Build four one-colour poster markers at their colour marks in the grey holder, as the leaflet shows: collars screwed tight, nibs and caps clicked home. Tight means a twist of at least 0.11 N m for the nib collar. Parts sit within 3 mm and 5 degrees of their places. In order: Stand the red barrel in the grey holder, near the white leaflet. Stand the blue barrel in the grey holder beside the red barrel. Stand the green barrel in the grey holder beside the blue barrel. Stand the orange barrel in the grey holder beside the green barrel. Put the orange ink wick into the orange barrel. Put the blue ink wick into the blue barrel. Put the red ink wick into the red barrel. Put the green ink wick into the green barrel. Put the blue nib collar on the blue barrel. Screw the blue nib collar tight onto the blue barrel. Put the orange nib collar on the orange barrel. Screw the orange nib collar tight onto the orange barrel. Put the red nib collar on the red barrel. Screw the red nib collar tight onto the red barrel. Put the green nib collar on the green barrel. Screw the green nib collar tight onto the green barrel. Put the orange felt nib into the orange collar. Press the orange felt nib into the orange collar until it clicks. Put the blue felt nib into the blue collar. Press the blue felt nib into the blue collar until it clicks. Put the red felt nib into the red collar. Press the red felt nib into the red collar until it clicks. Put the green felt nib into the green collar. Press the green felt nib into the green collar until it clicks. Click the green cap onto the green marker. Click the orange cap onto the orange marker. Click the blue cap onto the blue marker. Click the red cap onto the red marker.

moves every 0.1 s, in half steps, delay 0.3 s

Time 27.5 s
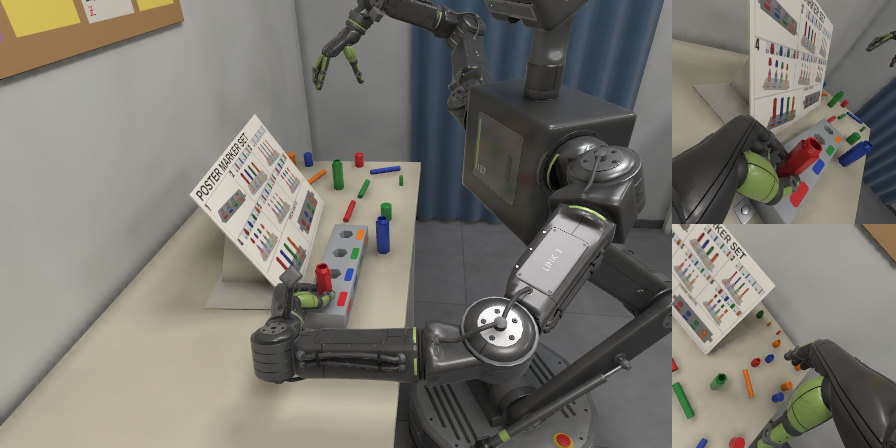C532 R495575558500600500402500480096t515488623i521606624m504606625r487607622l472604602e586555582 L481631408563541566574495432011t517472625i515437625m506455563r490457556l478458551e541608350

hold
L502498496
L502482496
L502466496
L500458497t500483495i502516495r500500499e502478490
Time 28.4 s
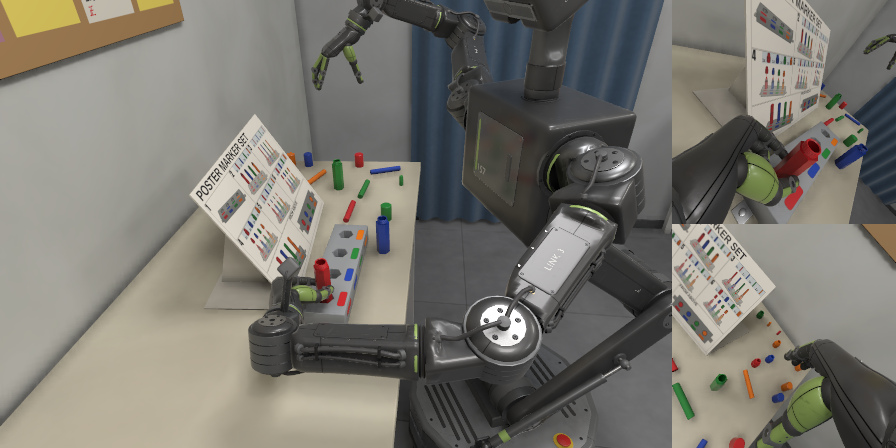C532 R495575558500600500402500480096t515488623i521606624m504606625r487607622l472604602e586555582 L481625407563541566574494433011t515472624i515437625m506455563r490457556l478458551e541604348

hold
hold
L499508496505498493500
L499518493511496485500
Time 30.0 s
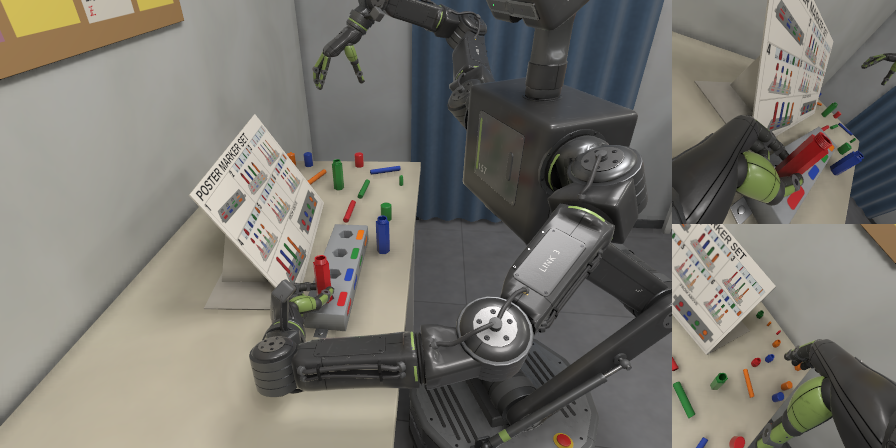C532 R496575559499600500402500480096t515488623i521606624m504606625r487607622l472604602e586555582 L480630407564530571575495434011t521473625i516438625m506455563r490457555l478459551e540610352

L503520495
L503504495
L503488495e505488488
L503474495
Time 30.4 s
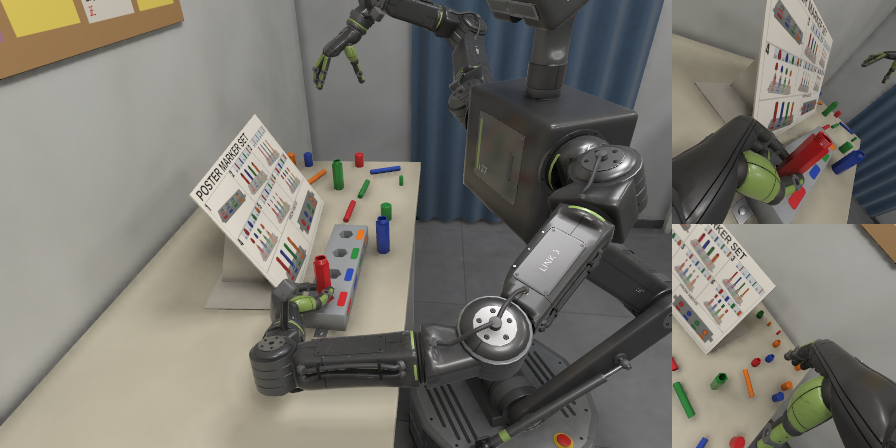C532 R496575558500600500402500480096t515488623i521606624m504606625r487607622l472604602e585554582 L480630407564531570575495434011t522473625i516438625m506455563r490457555l478459551e540610352

L502464496t499481494
L502464499
L500476500
L502490499t502481494i503517494
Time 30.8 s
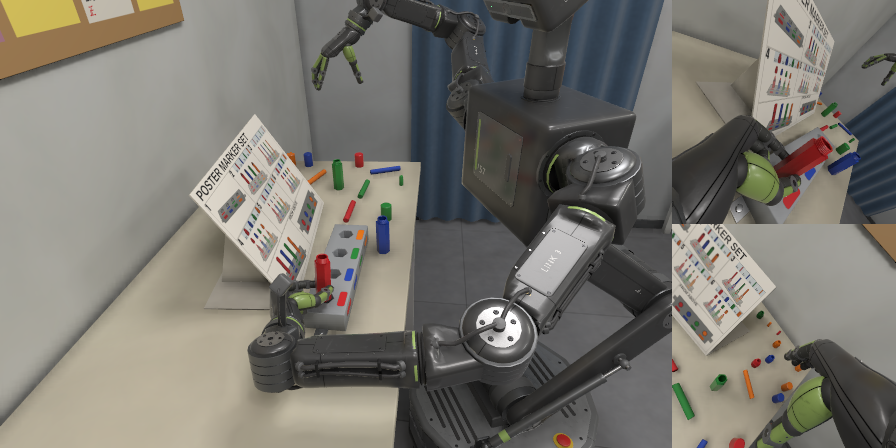C532 R495575558500600500402500480096t515488623i521606624m504606625r487607622l472604602e585555582 L480627407565529570575492434011t517472625i515437625m506455563r490457556l478459551e541608350

L502498499
hold
hold
Ri499500500m500493500r500499500
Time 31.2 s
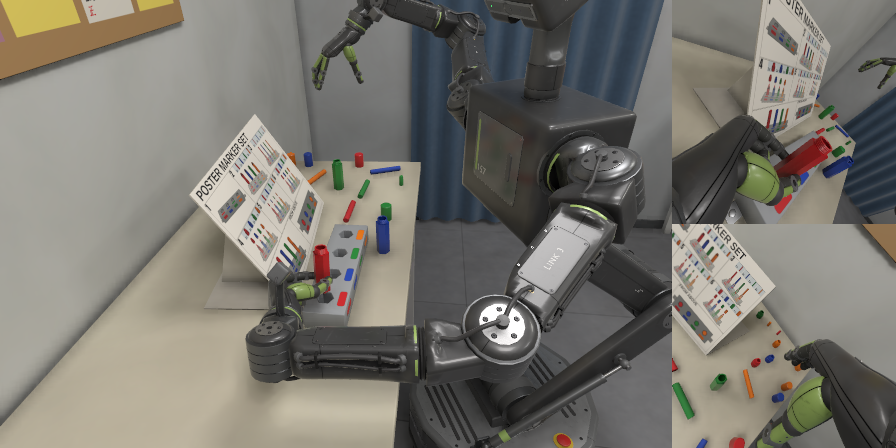C532 R495575558500600500402500480096t515488623i521606624m504606625r487607622l472604602e586555582 L480623407565529570575491434011t519472625i515437625m506455563r490457556l478459551e541606349

Ri497500500m500467494r500480501l501492504
Ri495500500m501444473r501448487l503463506
Ri495500500m502448456r502437457l507439486
Rm501471460r502457447l506445457 Lt502482495
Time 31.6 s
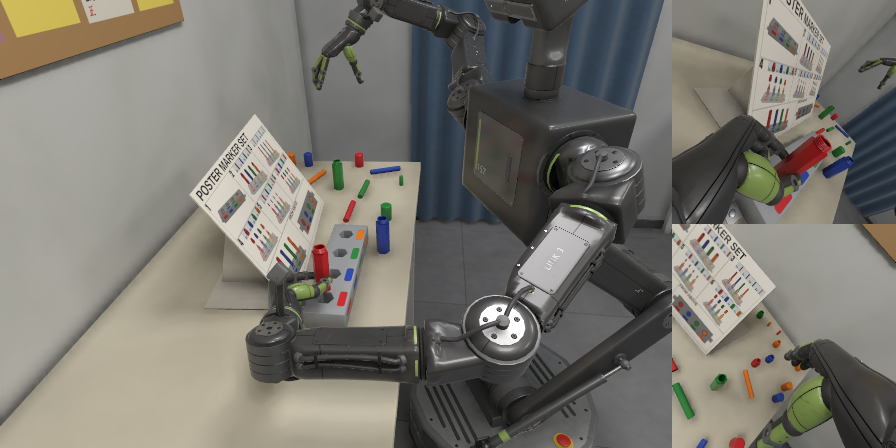C532 R495575558500600500402500480096t515488623i520606624m504595625r487602622l472603603e586555582 L480623407565529570575491434011t519472624i515437625m506455563r490457556l478459551e541606349

Rr502485460l505472453
Rm501498492r501498486l501496471
Rm501499494r500500498l500501491
Rr500500498l500501497
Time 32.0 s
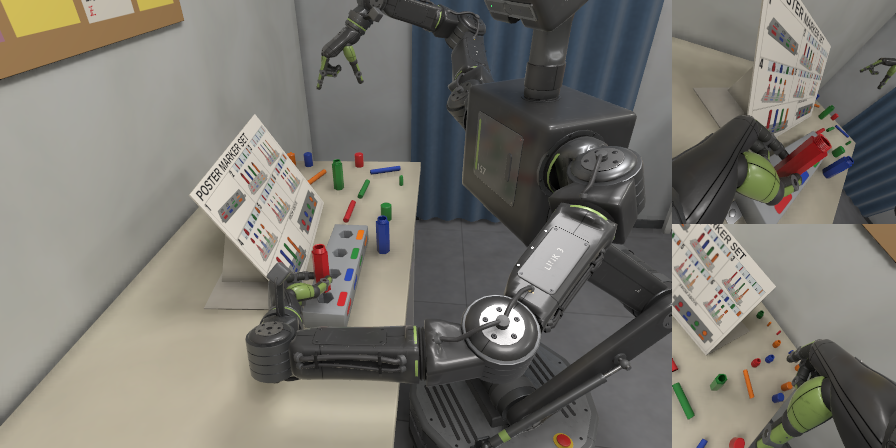C532 R495575558500600500402500480072t515488623i515605624m506544582r489540576l479539578e586555582 L480623407565529570575491434011t520472625i515437625m506455563r490457556l478459551e541606349

Rr500500498l500500498
R501502494r500500498
R497512490494498499500r500500498e492514506
R493522482490496498500e485530513
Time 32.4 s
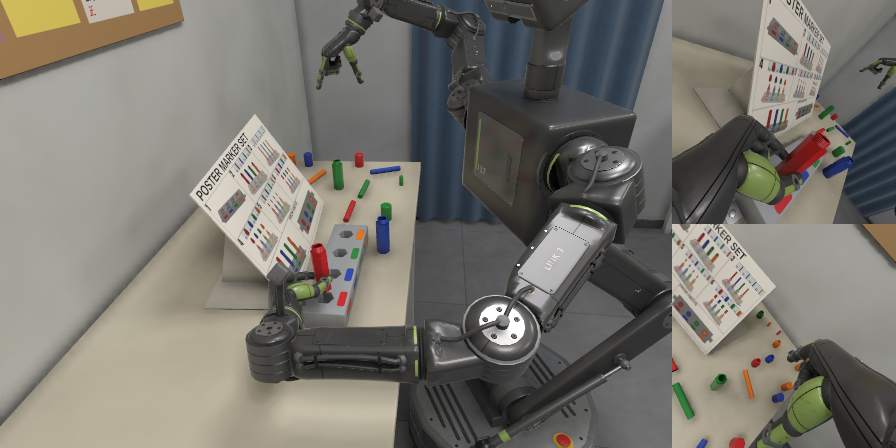C532 R495575558500600500402500480072t515488623i515605624m507543574r490540568l479539560e586555582 L480623407565529570575491434011t521472625i515437625m506455563r490457556l478459551e541606349

R488532471489494499500e474542516
R486540455486490499500e466552518
R483542439483486498500e456554516
R480542423482484497500e443558513
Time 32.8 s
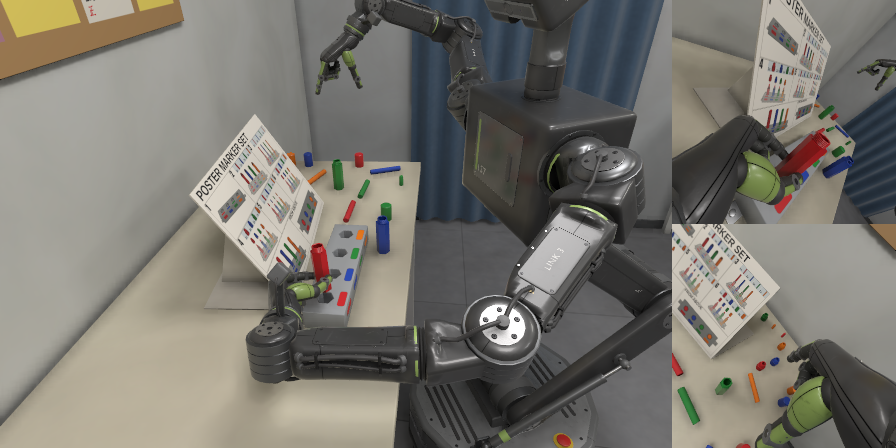C532 R493580554501600494403499478072t515488623i515605624m507543574r490540566l479539559e582560585 L481623407565529570575491434011t521472625i515437625m506455563r490457556l478459551e541606349

R480542405482480497500e428560508
R483536386486474499500e418556501
R492528371489470499500e406548493
R501518361493468501500e401538481
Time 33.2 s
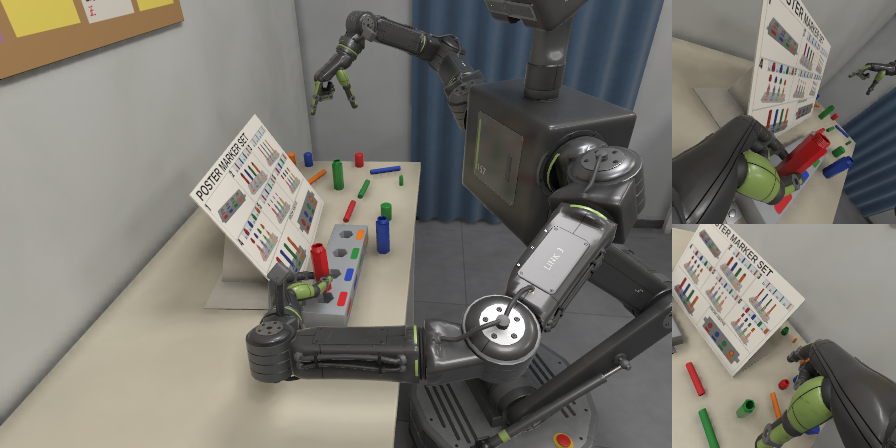C532 R489589540503598482405498468072t515488623i515605624m507543574r490540566l479539559e574570587 L480623407565529570575491434011t521472625i515437625m506455563r490457556l478459551e541606349

R511510358495466504500e399524472 Le500500500
R524506357499466506500e401508463 Le500500500
R538500364504466507500e405492455
R547500375508466509500e412480451
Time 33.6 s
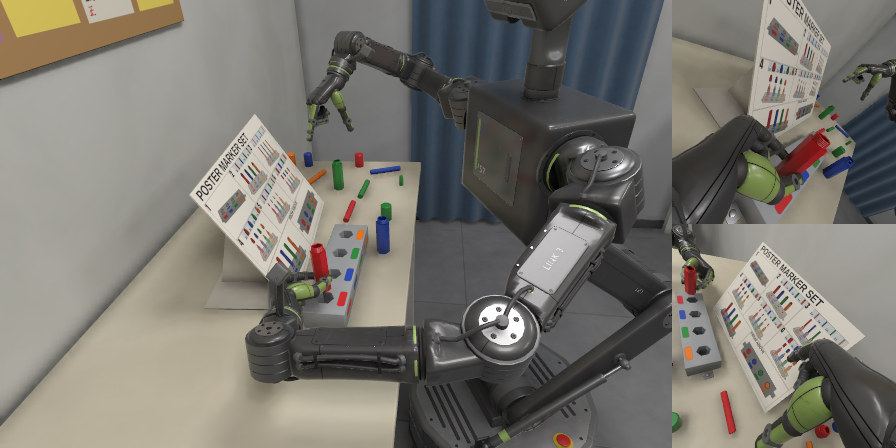C532 R487595511509597477415495447072t515488623i515605624m507543574r490540566l479539559e554580586 L480623407565529570575491434011t521472625i515437625m506455563r490457556l478459551e541606349

R551502392511468509500e422468448
R554504408513472510500e434460449
R551506426515476511500e445458450
R545508442513480513500e457458452
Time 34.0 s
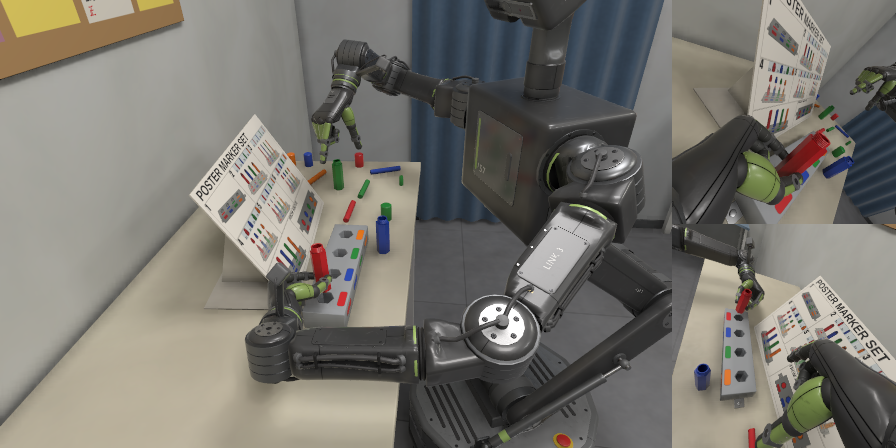C532 R494596483509598483432494427072t515488623i515605624m507543574r490540566l479539559e532579576 L480623407565529570575491434011t521472625i515437625m506455563r490457556l478459551e541606349

R539508457511484509500e469464460
R531506472509488508500e479470468
R521504482507490505500e486478477
R511502491504496502500
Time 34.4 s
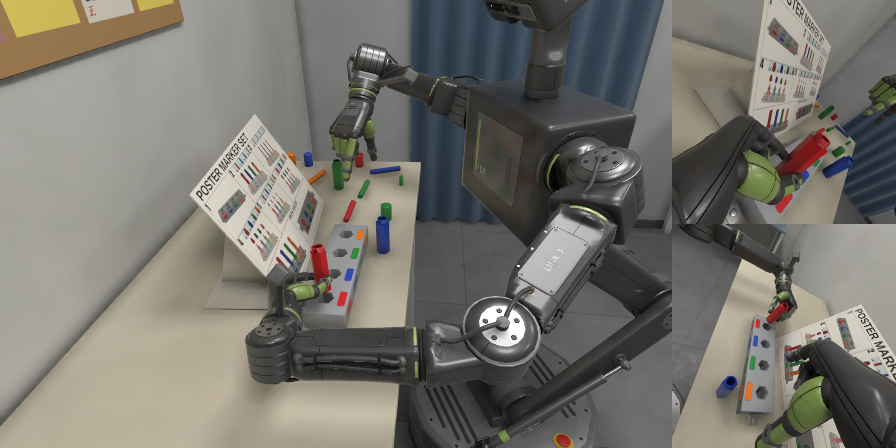C532 R504598468503600495446498416072t515488623i515605624m507543574r490540566l479539559e519570565 L480623407565529570575491434011t521472625i515437625m506455563r490457556l478459551e541606349

R506500498
hold
hold
hold
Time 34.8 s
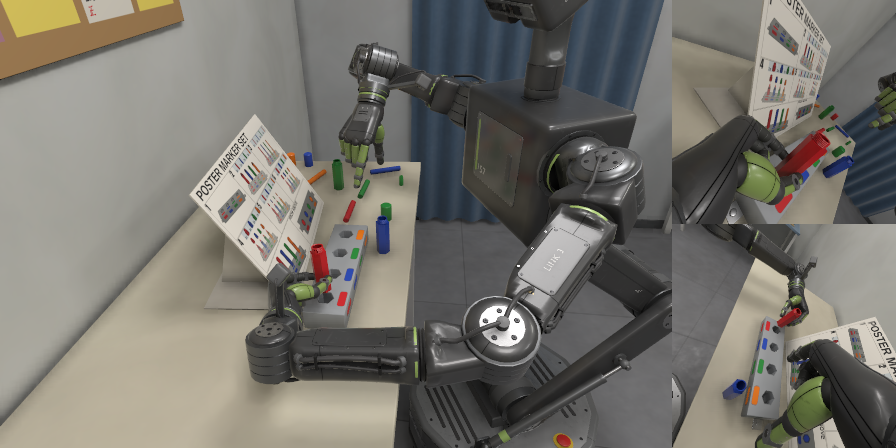C532 R507599464500600500451500413072t515488623i515605624m507543574r490540566l479539559e516565560 L480623407565529570575491434011t521472625i515437625m506455563r490457556l478458551e541606349

hold
hold
R503496500
hold
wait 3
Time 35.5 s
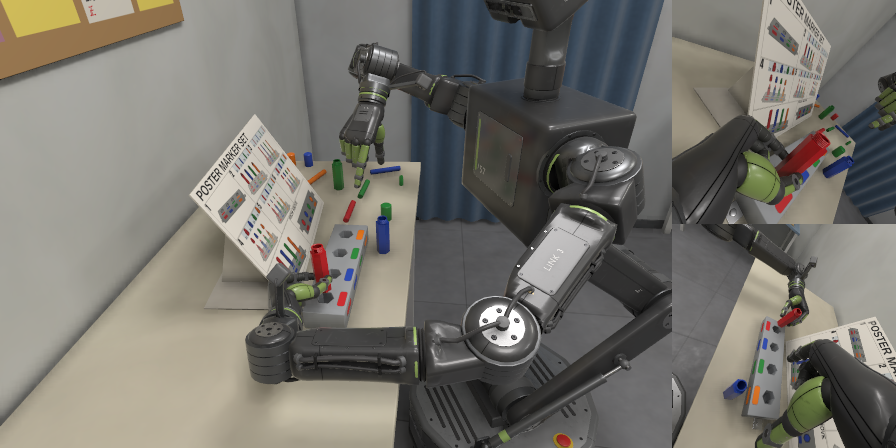C532 R508599464500600500451500413072t515488623i515605624m507543574r490540566l479539559e516565560 L480623407565529570575491434011t521472625i515437625m506455563r490457556l478459551e541606349

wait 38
R488496473496494501500t500511502i500483502 Lt500483495i502516495
R474494444494490502500 Lt501484495i502515495
R464492423493486501500t500512501i500485501 Lt500485496i502514496
R461492413492484499500t500510500i500490500
R460492411490486501500t500509500i500489500e461504431 Lt499486497
R458494412490486501500t500510500i500489500e465506430 Li502514496
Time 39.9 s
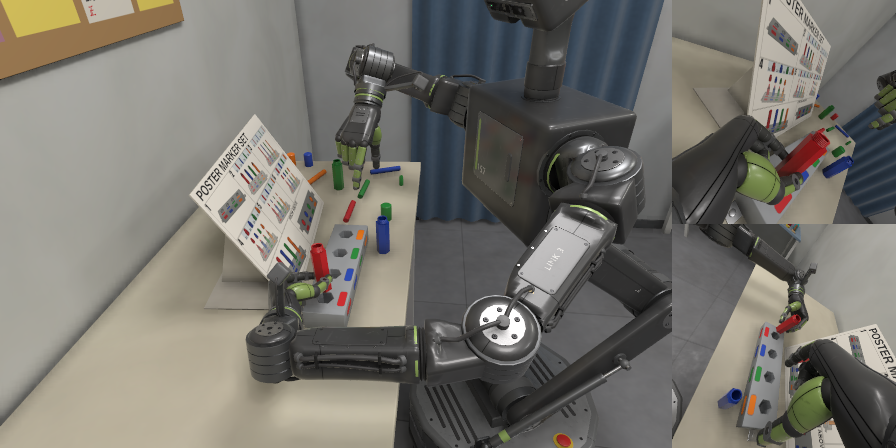C532 R504598458500600498454498411057t515496625i515592626m507543574r490540566l479539559e512565555 L480623407565529570575491434011t522472625i515437625m506455563r490457556l478459551e541606349

R457496411490484501500t500510500i500496500e468510428
R457498408489484499500t500509500i500496500e470516423
R457500411487484500500t500503500i500499500e474520422
R458504415488486502500i500493499r500500499 Lt498487496
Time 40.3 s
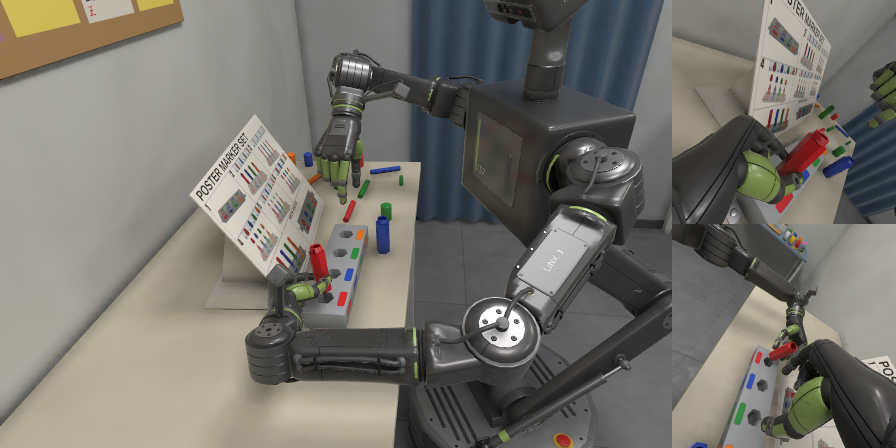C532 R494597439501600492465493407039t515507625i515579626m507543574r490540566l479539559e503566540 L480623406565529570575491434011t522471625i515436626m506455563r490457556l478459551e541606349

R468510430490488501500t500502500i500499500
R477512451492492499500t500504500
R488506476496496501500t500505499i500498500
R498500494t500503500i500501500
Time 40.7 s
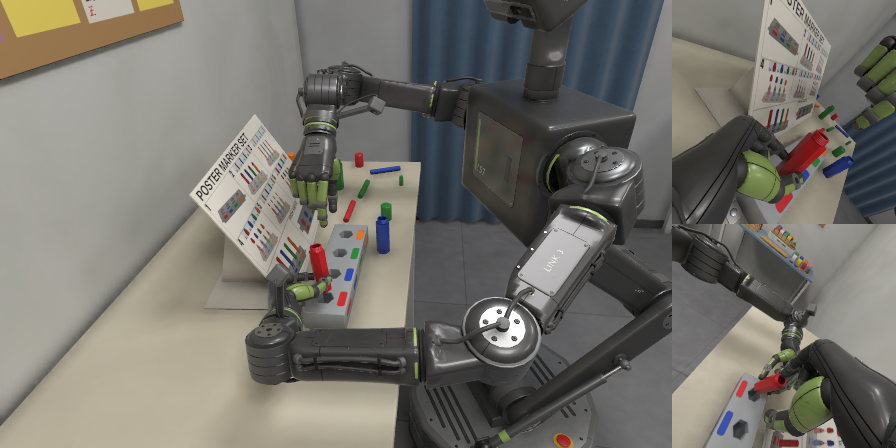C532 R484598419502599485476486404030t515514625i515575626m507543574r490540566l479539559e497569523 L480623406565529570575491434010t522471625i515436626m506455563r490457556l478459551e541606349

hold
hold
hold
hold
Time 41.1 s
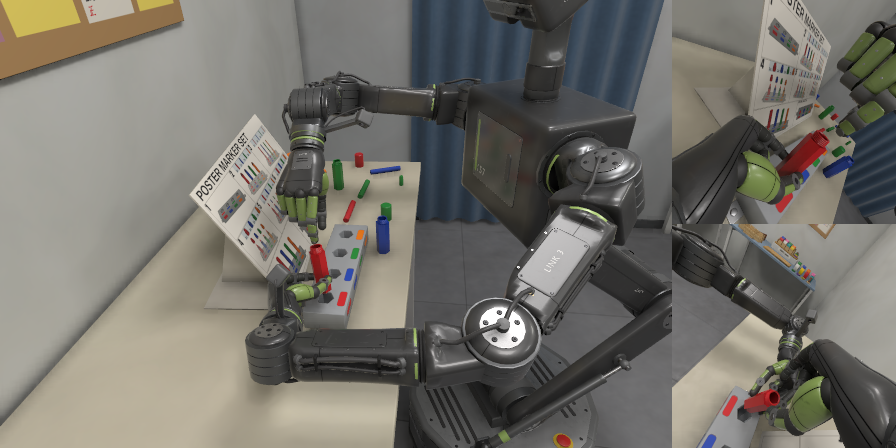C532 R481600412503598482480483403025t515519624i515573625m507543574r490540566l479539559e496572516 L480623406565529570575492434011t522471625i515436626m506455563r490457556l478459551e541606349

R500498503
L501498504
R501496504
hold
L503496503
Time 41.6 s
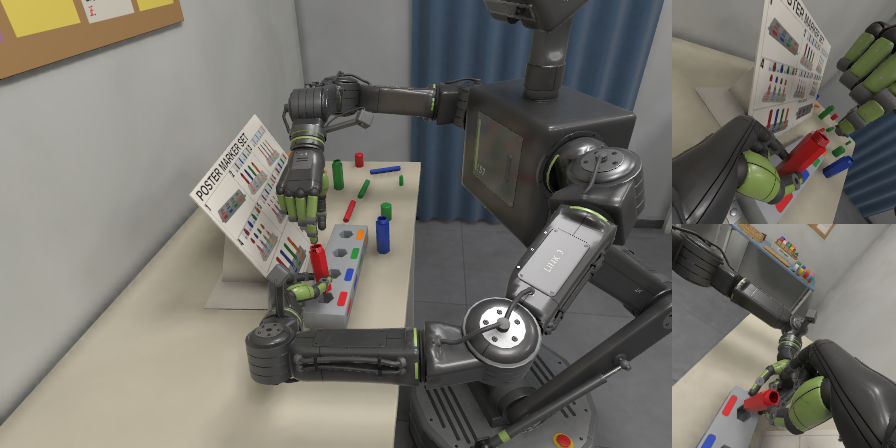C532 R480600412503598482480483404026t515519625i515575626m507543574r490540566l479539559e496572517 L480623407565529570575492434011t522471625i515436626m506455563r490457556l478459551e541606349

hold
R500504503499502498500
R495516507499506496500
R494530505499508496500
R499538498499506498500 L501498502
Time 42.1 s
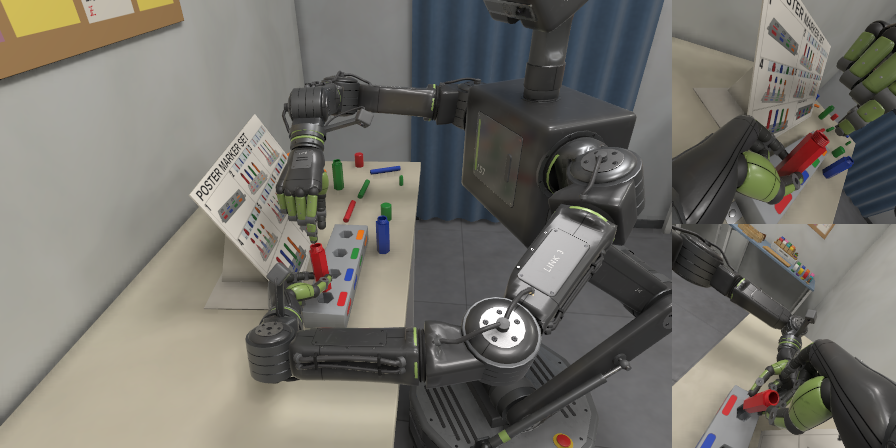C532 R480600412503598482479483404026t515519625i515575626m507543574r490540566l479539559e496573517 L480623407565529570575492434011t522471625i515436626m506455563r490457556l478458551e541606349

R503538495t500506500i500495500
R506530495
R505520496t500506500i500494500
R503508500t500506500i500494500
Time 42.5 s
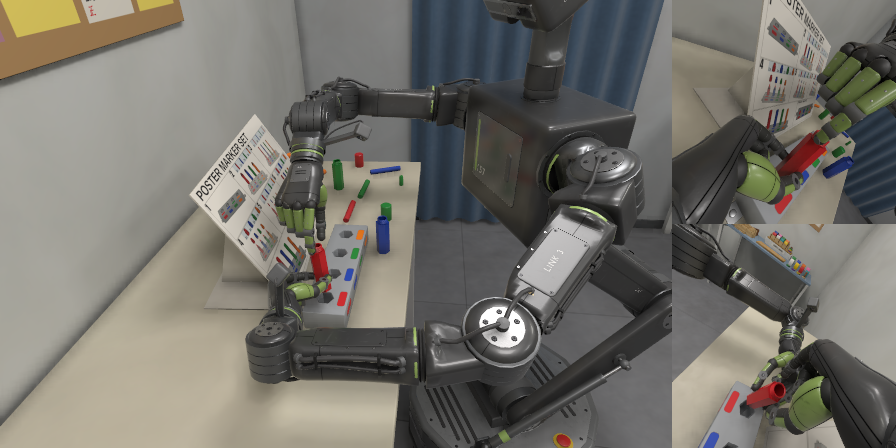C532 R479607412504598481475483405026t515519625i515575626m507543574r490540566l479539559e495576518 L480623407565529570575491434011t522471625i515436626m506455563r490457556l478459551e541606349

Rt500506500i500494500 Lt498488497
Rt500506500i500494500
Rt500506500i500499500
Rt500505498i501494498
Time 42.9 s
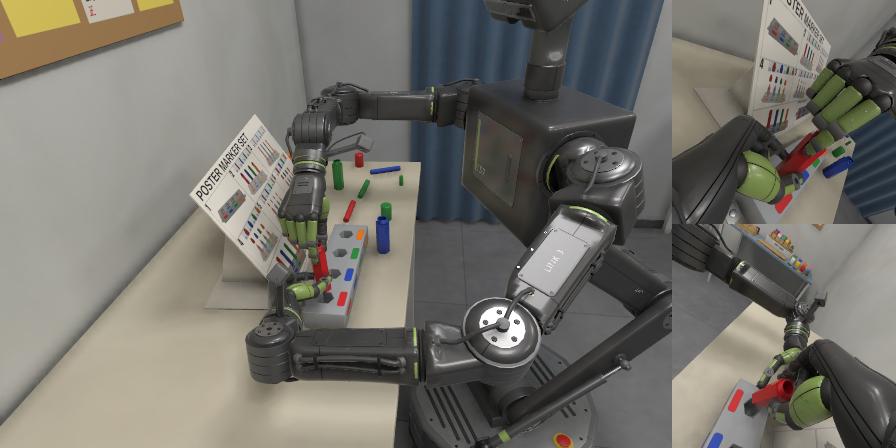C532 R480611411504598481475483405013t515527625i515567626m507543574r490540566l479539559e495578517 L480623407565529570575492434011t522471625i515436626m506455563r490457556l478459551e541606349

Rt500509497i501489497m500500498r500501498l500501498
Rt501512495i502484495m500500497r500500497l501500497
Ri502486496m500500497l501500497
Rt501513496i502486496m500500497r500500497l501501498
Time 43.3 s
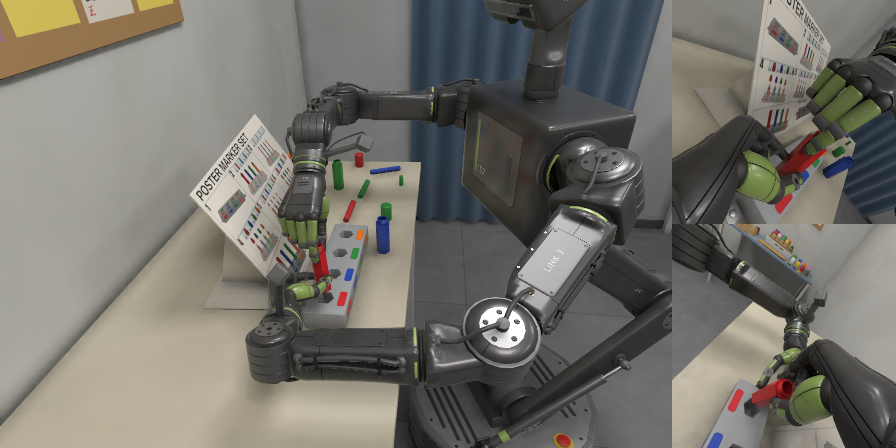C532 R480611411504598481475483405011t515529625i515567626m507543574r490540566l479539559e495578517 L480623407565529570575491434011t522472625i515436626m506455563r490457556l478459551e541606349

Rm500500497r500500497l501500498
Rm500500497l500500498
Rm500500497r500500497l500500498
Lt499494499i501507498
Rm500500497r500501497l500501498 Lt499500500i500501500
Lt500502500i500498500
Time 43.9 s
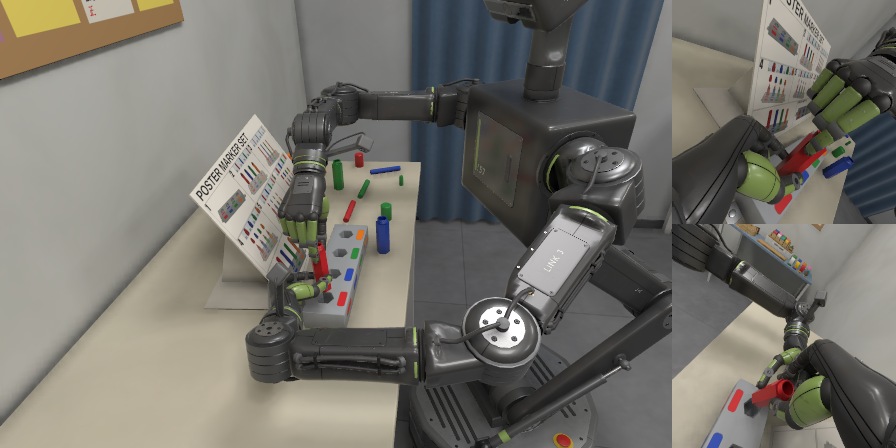C532 R480611411504598481475483405010t515529624i515565625m507543568r490540561l479540555e495578517 L480623407565529570575491434011t522472625i515436626m506455563r490457556l478459551e541606349

Rm500500497l500501498 Lt500504500i500496500
Rm500501498r499501499 Lt498510499i500489499m500500502r500501502l500501501
Lt496509499i500489499m500503504r500503503l500501504
Lt495506500i500493500m500502508r500501505l500501503
Rm500501499r500501499l500501499 Lt496502500m500501507r500501504l501501505
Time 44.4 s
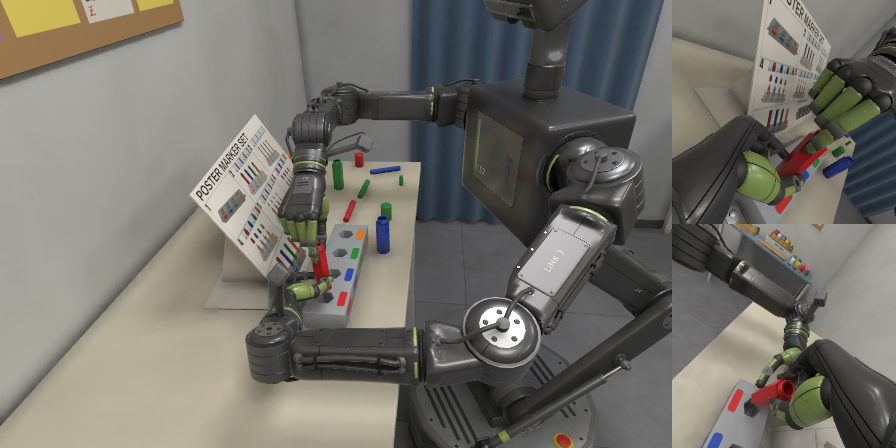C532 R480611411504598481475483405010t515529624i515565625m507543564r490541557l479541552e495578517 L480623407565529570575491434016t522475625i515433626m506455563r490457556l478459551e541606349

Lt497500500i500501500m500499506r500499505l501500503
Li500501500m500499504r500501505l500500503
Lr500501504l500500502
hold
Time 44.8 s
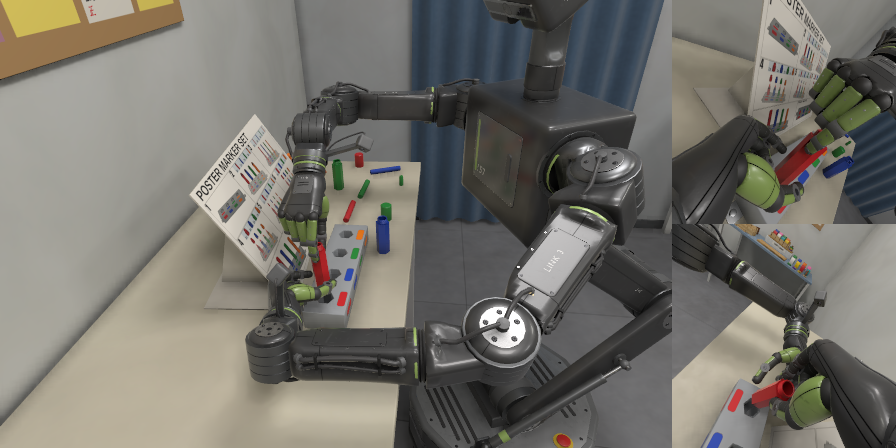C532 R480611412504598481475483405011t515529624i515565625m507545563r490542556l478542551e495578517 L480623407565529570575492434027t517482624i515424626m506457571r490459561l478460556e541606349

L494492492r500500501
L479484475l501500501
L469476466
L466470463498500501500
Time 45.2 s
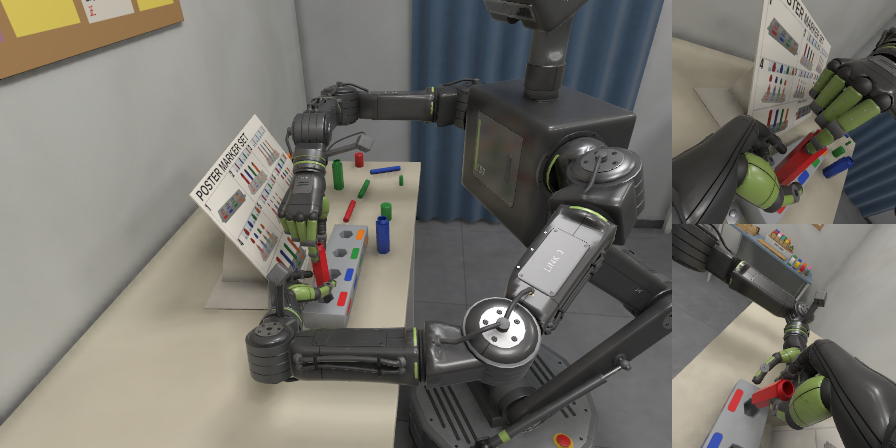C532 R480611412504598481475483405011t515529624i515565625m507545563r490542556l478542551e495578517 L480623406565529570575491434026t516482624i515424625m506457574r490460565l478460558e541606349

L479456468492494506500l500501501
L502432477485488513500
L523416478479484518500e559456427
Re500494500 L537414469475482521500e569450424
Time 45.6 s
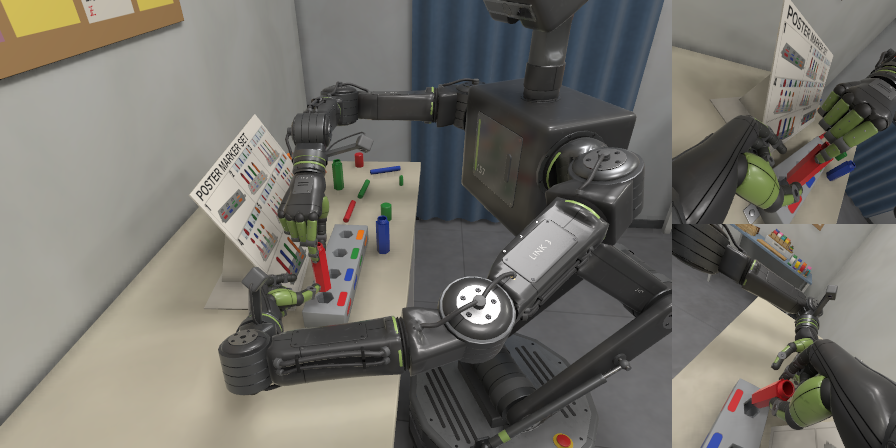C532 R480611411504598481475483405011t515529624i515565625m507545563r490542556l478542551e495578517 L473618399564530571575491435026t516482624i515424625m506456574r490460566l479460559e535601355

R503500497506500501500 L545422463474480519500e576452432
R504508492518496503500 L548428457476480518500
R508512488525494505500 L552434454474480516500
R510512487525494508500 L554440449473482515500
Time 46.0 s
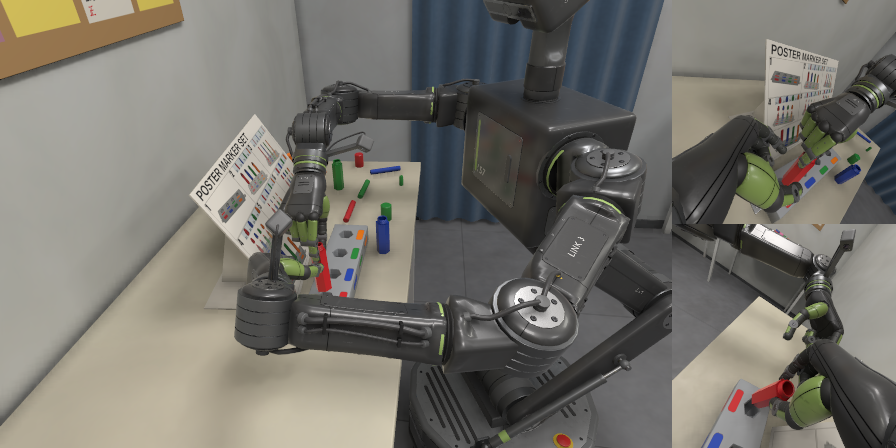C532 R480611411504598482475483405011t515529624i515565625m507545563r490542556l478542551e495578518 L478602392550549571584493446026t516482624i515424625m506456574r490460566l478461560e545592342

R506508492521494506500 L559444448473482515500
L560450450472482513500
R503498503 L561454449471482512500
L561456449471482509500
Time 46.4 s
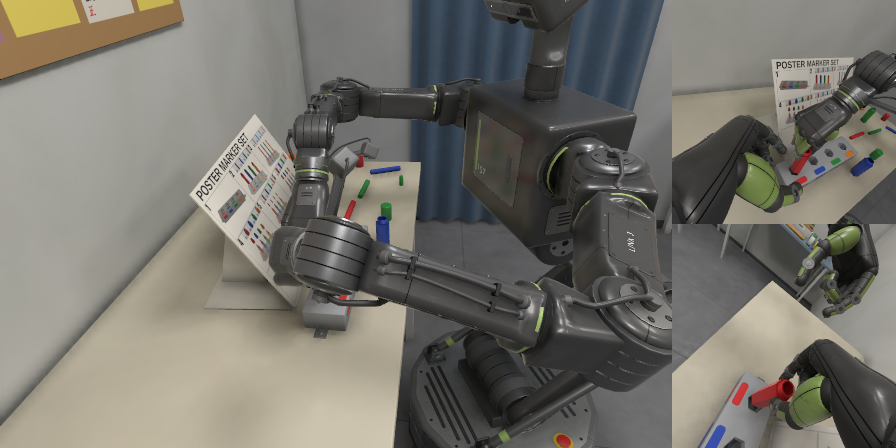C532 R481614409501600499480499402011t515529624i515565625m507545563r490542556l478542551e495573509 L488589381532568565592495461026t516482624i515424625m506456574r490460566l478461560e562583330

L562460446471482509500
L563464445471482509500
L563466445470482507500
R501498502 L564468446468482506500
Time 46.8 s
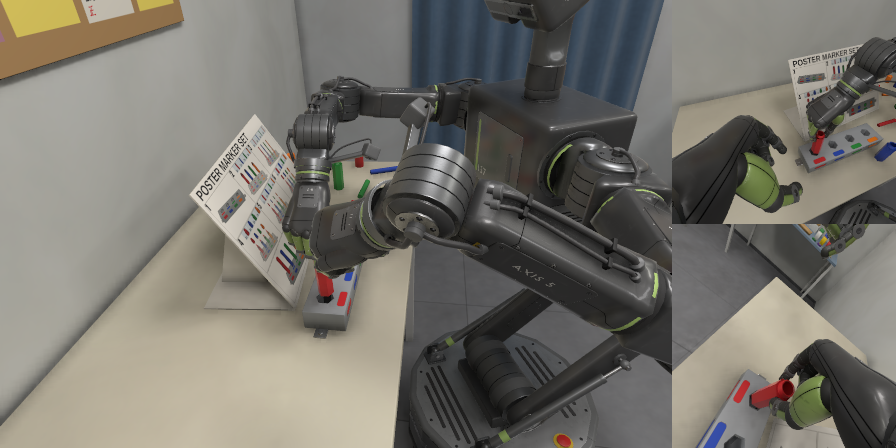C532 R481614409500600501480502402011t515529624i515565625m507545563r490542556l478542551e495572506 L501580368517584552597496476026t516482624i515424625m506456574r490460566l478461560e578578324

L564472446469482503500
L565476443469482503500
L565480443469482503500
L565486443469482500500
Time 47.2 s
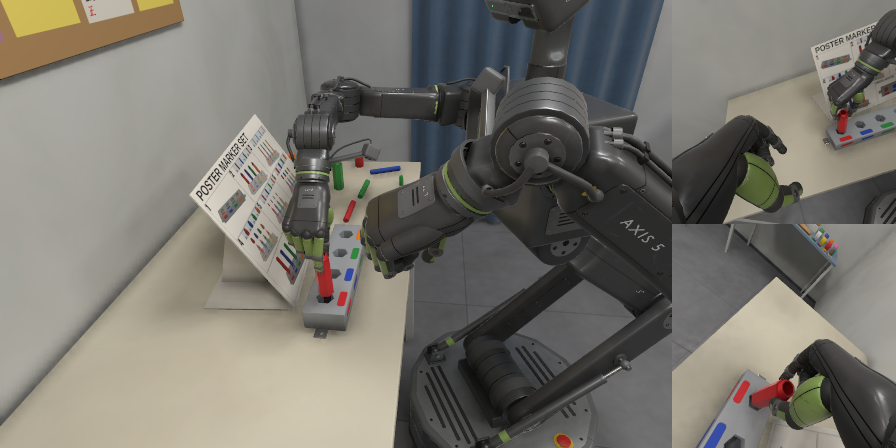C532 R481614409500600501480501402011t515529624i515565625m507545563r490542556l478542551e495572506 L514574354505594533600498491026t516482624i515424625m506456574r490460566l478461560e591576323

L560492450472482497500
L548500460477486498500
L532502473483492498500
L517500489492496499500
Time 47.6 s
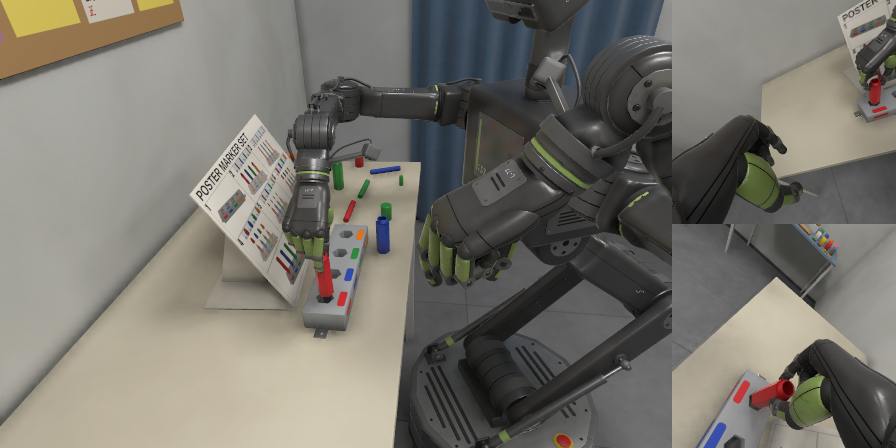C532 R481614409500600501480501402011t515529624i515565625m507545563r490542556l478542551e495572506 L529571339500600508600499507026t516482624i515424625m506456574r490460566l478461560e603577323

hold
L500498503
hold
hold
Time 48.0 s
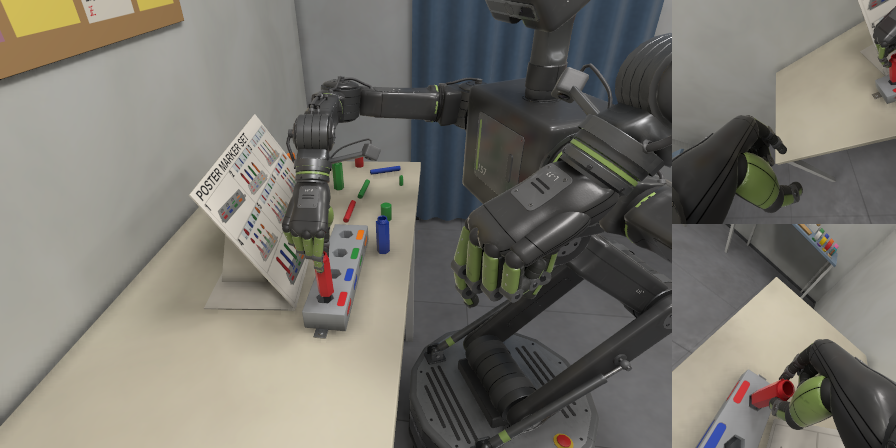C532 R481614409500600501480501402011t515529624i515565625m507545563r490542556l478542551e495572506 L533572335500600501599500511026t516482624i515424625m506456574r490460566l478461560e606578323

R501508504498500501500
R499516506497500503500
R499518506497500503500
R501516502
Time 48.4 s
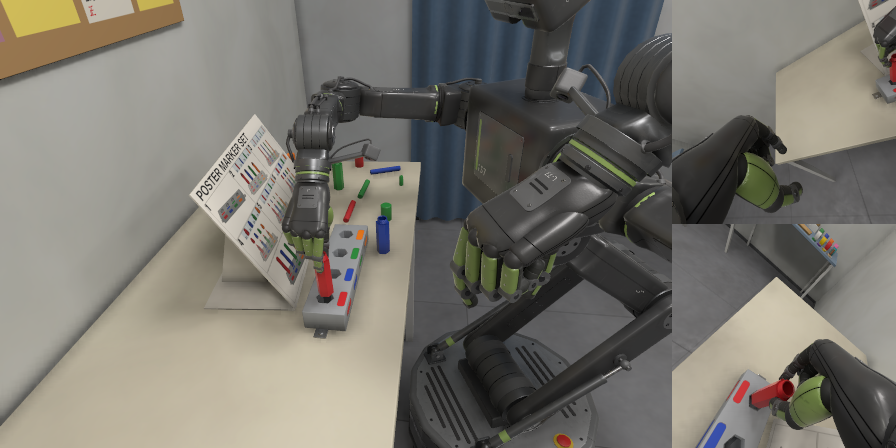C532 R481614409500600501480501402011t515529624i515565625m507545563r490542556l478542551e495572506 L533572335500600501599500511026t516482624i515424625m506456574r490460566l478461560e606578323

R501526502
R501536502
R501534502
R501524502
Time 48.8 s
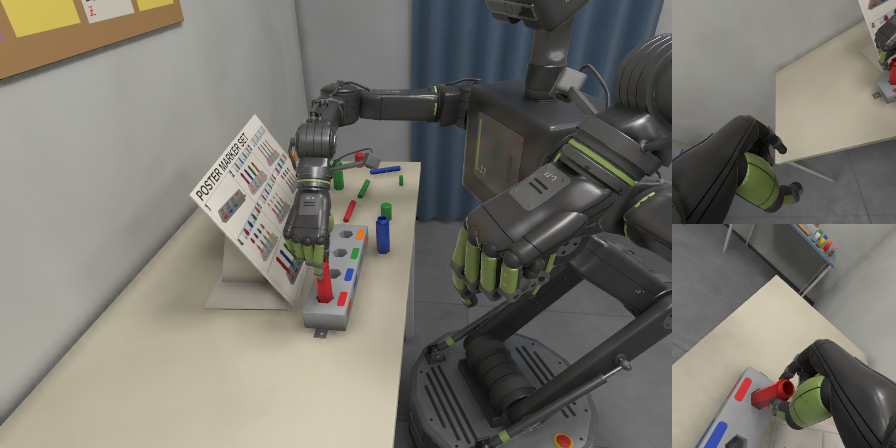C532 R481619409499600500480500402011t515529624i515565625m507545563r490542556l478542551e495575508 L533572335500600501599500511026t516482624i515424625m506456574r490460566l478461560e606578323

R503512503
hold
hold
R501498502500502500500t500506499i501493499
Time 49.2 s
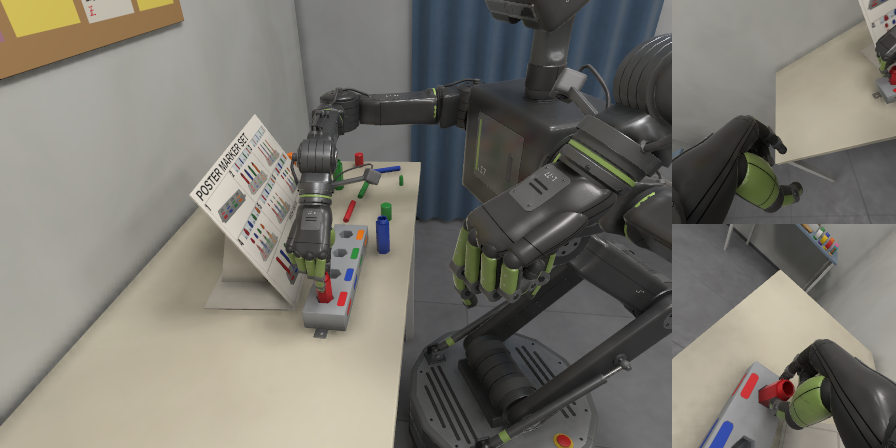C532 R481626409499600500480500402011t515529624i515565625m507545563r490542556l478542551e495579508 L533572335500600501599500511026t516482624i515424625m506456574r490460566l478461560e606578323

Rt501500500i500499500
Rt500498500i500502500
R501494502500498500500t500496500i500504500
R503472503t500494500i500506500m500499503r500499502l500499501e502480499
R502446506500498500500t500498500i500502500m500499505r500498503
